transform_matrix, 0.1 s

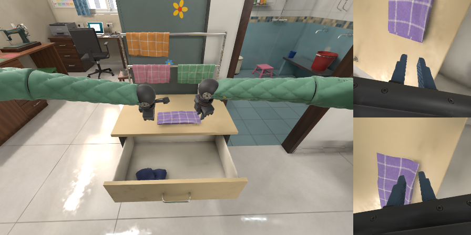R 761 -130 873, 32 2 -95, -87 -40 -30, 26. L 739 132 886, 48 2 -88, -88 -3 -48, 21. Base. Head 0 39. Camera 149 1 1362, 77 0 -64, 0 -100 0
right matrix: 0.383 -0.866 0.322 0.761 -0.917 -0.399 0.019 -0.130 0.112 -0.303 -0.946 0.873; gripper: 0.026
left matrix: 0.031 -0.878 0.478 0.739 -1.000 -0.025 0.018 0.132 -0.004 -0.478 -0.878 0.886; gripper: 0.021
base: 0.000 0.000 0.000
head: 0.002 0.680

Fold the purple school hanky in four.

right matrix: 0.513 -0.815 0.269 0.770 -0.850 -0.526 0.026 -0.130 0.120 -0.242 -0.963 0.880
left matrix: 0.030 -0.889 0.457 0.741 -1.000 -0.025 0.018 0.148 -0.005 -0.457 -0.889 0.901
